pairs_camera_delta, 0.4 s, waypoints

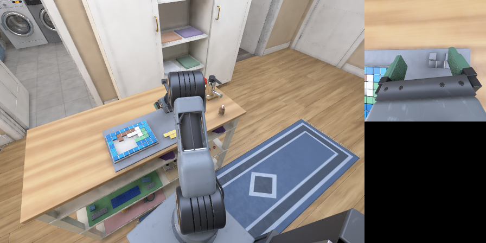R -110 -111 947, -44 7 89, 78 -46 42, 93. Base. Camera 1514, 0 -67 -74

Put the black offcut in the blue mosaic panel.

position x=+27 y=-13 z=+22 rotation rx=+0.4 ry=+7.2 rz=+7.7 | base forward=+0 left=+0 turn_left=+0.0
